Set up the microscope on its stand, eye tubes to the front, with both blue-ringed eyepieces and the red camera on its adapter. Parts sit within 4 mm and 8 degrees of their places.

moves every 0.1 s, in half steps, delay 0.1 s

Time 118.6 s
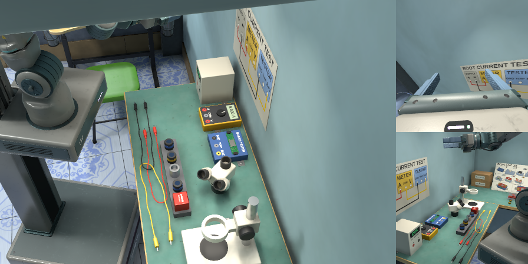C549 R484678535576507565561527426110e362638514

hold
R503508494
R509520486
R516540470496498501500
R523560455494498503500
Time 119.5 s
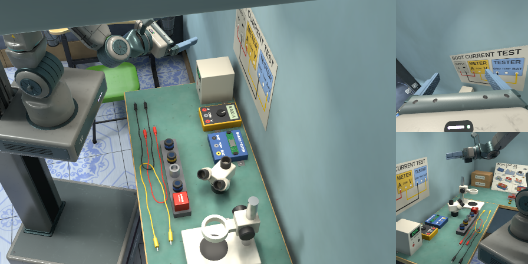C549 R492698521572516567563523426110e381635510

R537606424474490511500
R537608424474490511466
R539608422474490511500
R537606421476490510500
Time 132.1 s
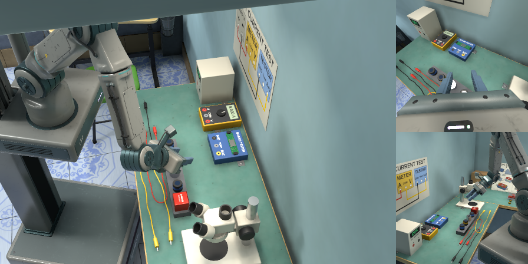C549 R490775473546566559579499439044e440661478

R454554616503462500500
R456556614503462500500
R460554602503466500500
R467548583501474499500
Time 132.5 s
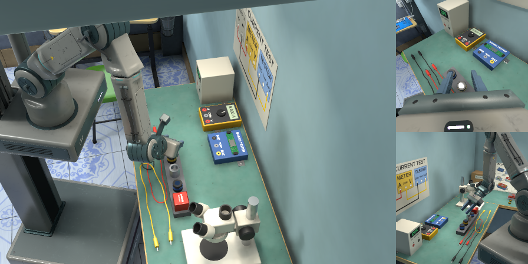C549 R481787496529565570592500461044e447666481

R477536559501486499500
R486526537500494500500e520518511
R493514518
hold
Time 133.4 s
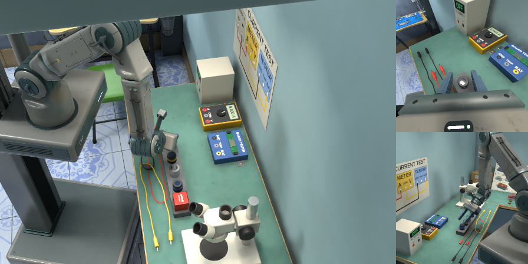C549 R478793505525565572595500468044e451670483

hold
hold
hold
R499514499
R499528499
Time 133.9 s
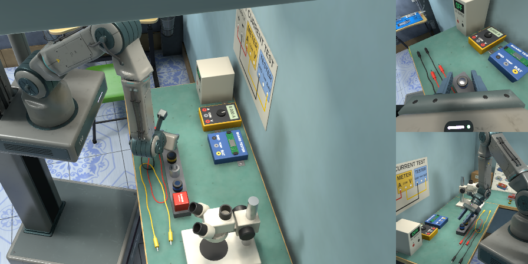C549 R478793505525565572595499468044e452670482

R500538500
R500540500
R500538500
R500532500
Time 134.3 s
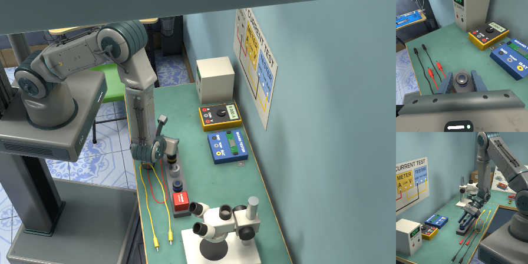C549 R478799505525565572595500468044e455676480

R500520500
hold
hold
R500498500500500500474
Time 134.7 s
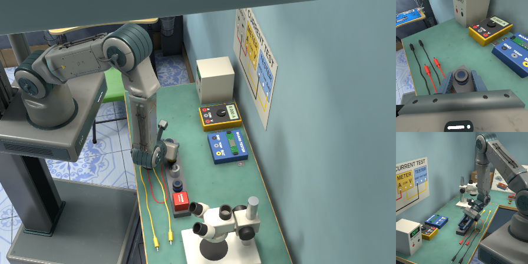C549 R478804505525565572595500468044e458680479

hold
hold
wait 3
R500486500
R500470500
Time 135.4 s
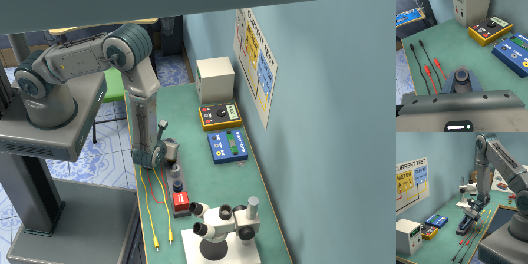C549 R478804505525565572595500468031e457679479

R499456499
R500450497497496497500
R501452487490488496500
R502458482482478493500
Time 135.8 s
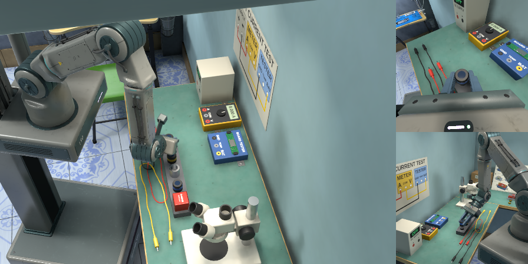C549 R478796505525565572595499469031e453673481

R502466470473468490500
R503470463466460486500
R504472456463454486500
R503474455462452487500
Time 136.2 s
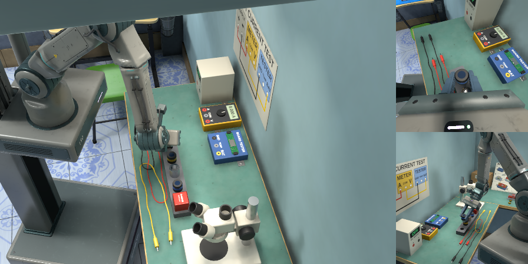C549 R479789499515576563599488490031e447663488

R503478452463452488500
R503480449465450490500
R505480448465450493500
R505480445465450493500e490486541
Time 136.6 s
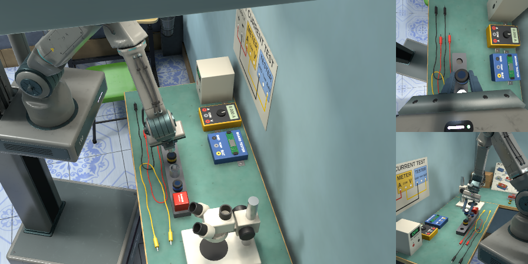C549 R479784489503589545594483528031e443657496

R505480445465448496500e493488538
R503480443466448497500e493490532
R506480441466448500500
R505480439467446501500
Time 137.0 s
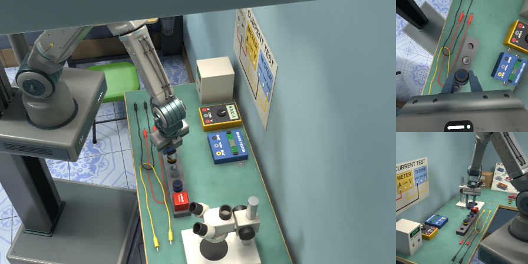C549 R480779476494598518574493567031e440654504

R505478439469446503500
R506478438467448504500
R506478438469448505500
R507478436469446505500
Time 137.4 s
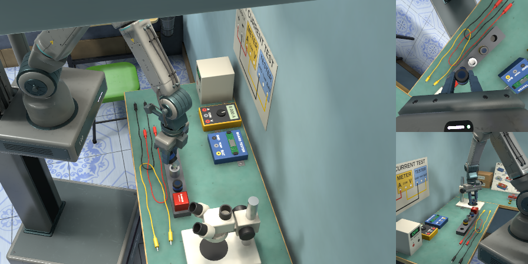C549 R480775465489599495548509587031e440654508

R507476436469446505500
R507474436469446508500
R509474438469446508500
R510476436469446508500
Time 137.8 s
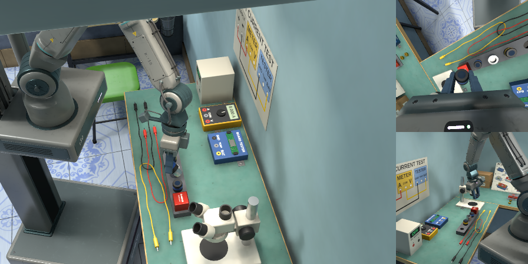C549 R482769451492594467507534594031e439653513

R509474438469448508500
R507474439469448508500
R510472442470446507500
R510472442470446507500
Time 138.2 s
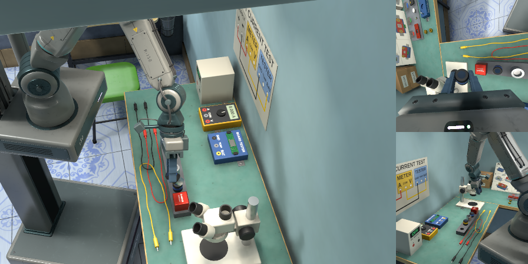C549 R484764438503584446471552580031e440654517

R512472441470446507500
R512472443469446505500
R512472443470446504500
R514472444470446504500e549550536
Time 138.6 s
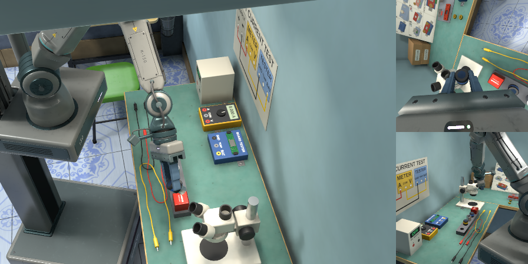C549 R485759427519574436445563555031e443656522

R517476444475452503500e554554517
R519482448477458503500e552552502
R520490458484470501500e541542487
R519496468492482500500e528528483
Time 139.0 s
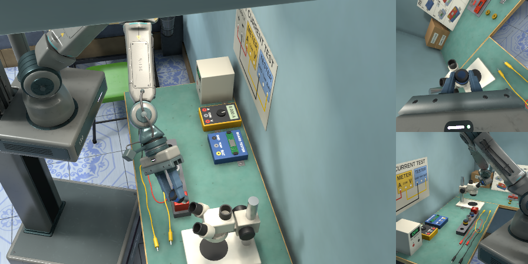C549 R488755416540563433429567521031e453666526

R513500482e514516489
Re504506496
hold
hold
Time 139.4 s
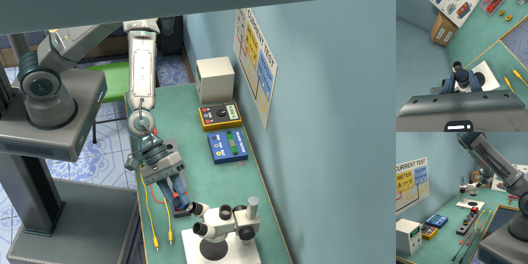C549 R491754412545561435428568513031e456670523

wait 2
R500500500
R503504500
R507508501
R510510501
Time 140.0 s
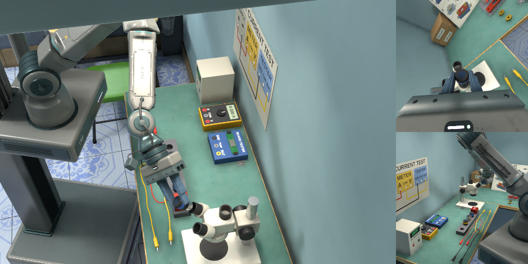C549 R491755412545561435428568513031e457671524

R510508501
R507508501
R507508501
R507508501499500499500
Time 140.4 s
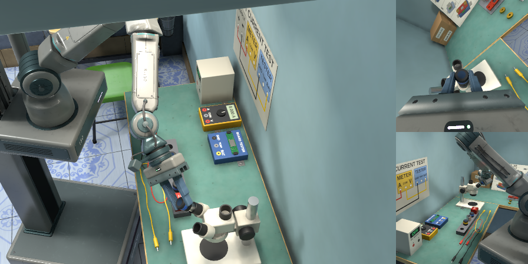C549 R493757412545561434428568513031e458673524

R507508501
R507506501
R508506503
R508508503
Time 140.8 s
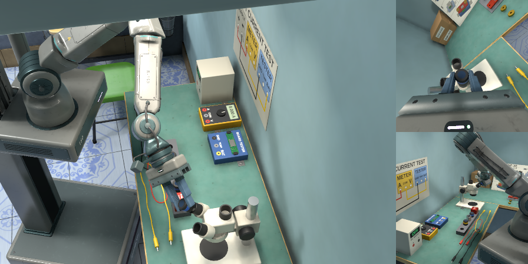C549 R495758413545560434428568513031e460675524

R508508503
R507508501
R506506500
R500500500
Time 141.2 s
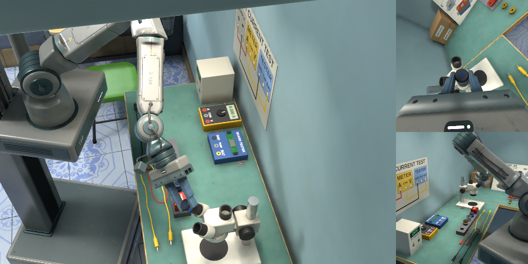C549 R496760413545560434428568513031e461676525

hold
hold
hold
hold
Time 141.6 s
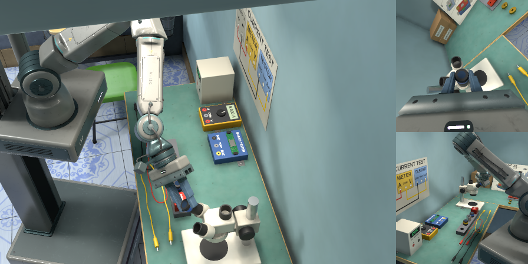C549 R496760413545560434428568513031e461676525

hold
R500500500500500500513
hold
hold
hold
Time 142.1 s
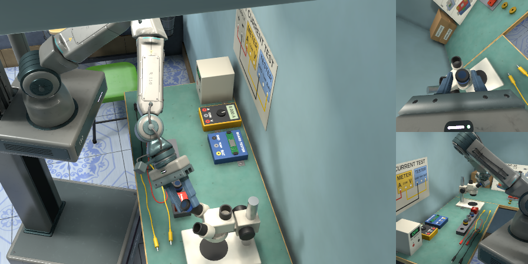C549 R496760413545560434428568513044e461676525

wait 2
R490488504
R479476510
R469466517
R469468522499498504500
R474486534493492513500
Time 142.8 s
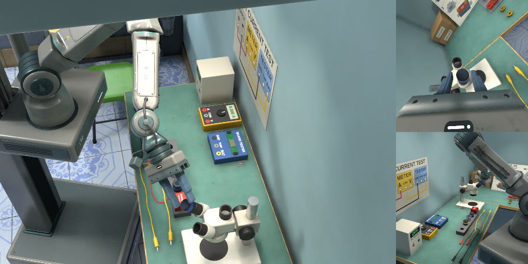C549 R493756415545560434428568513044e457672527

R483510551489484523500
R490538572484476532500
R491554585479472541500
R491570593474468545500
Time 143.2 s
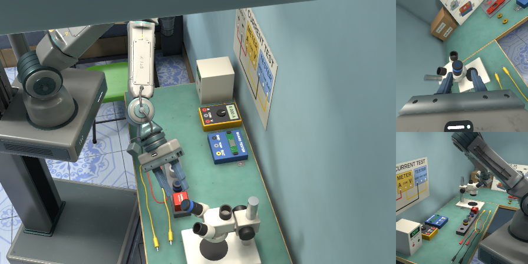C549 R489757425543562434418558500044e455673537

R492578595473466547500
R492588595476466547500
R492594589477468545500
R495592578480472539500
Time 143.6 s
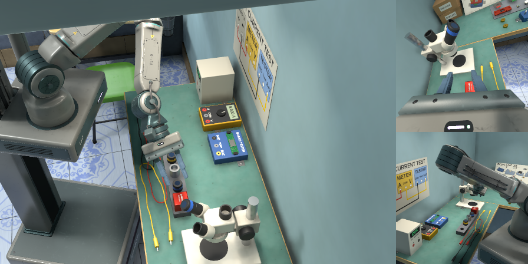C549 R487772444538564433408526472044e456693561

R497584562484478530500
R498566541491488517500
R500546525497494508500
R500522511
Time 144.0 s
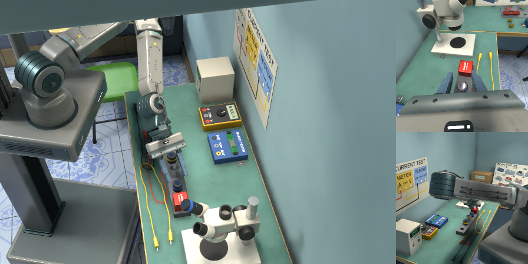C549 R487789458535564431410502456044e452713575

R500508503
hold
hold
R500508500
